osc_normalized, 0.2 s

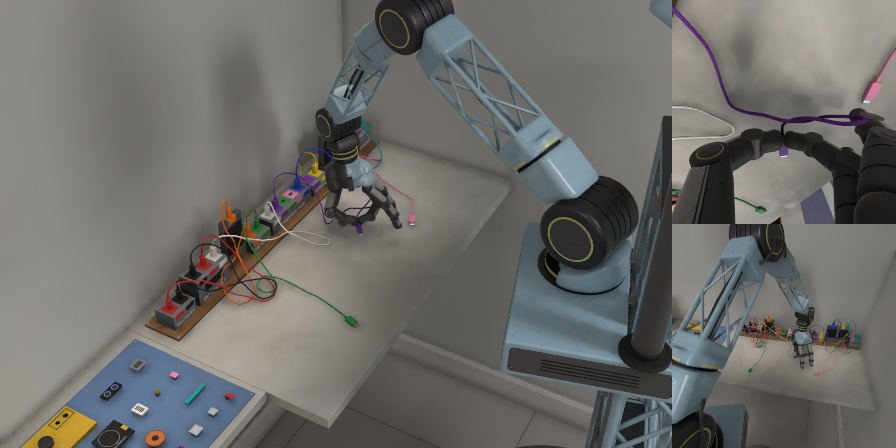R 586 -356 864, -19 10 -98, -93 -34 15, 0, tips 0 -13 158, 30 94 176, 0 9 161, -30 94 176. Base. Camera 122 1434 2290, 22 -76 -61, -96 -27 -2

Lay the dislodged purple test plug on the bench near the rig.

[0.018, -0.046, 0.108, -0.240, -0.185, 0.079, 1.00, 0.000, 0.000, 0.000, 0.000, 0.000, 0.000, 0.000, -0.001, -0.006, 0.000, 0.000, 0.000, 0.000, 0.000, 0.000]
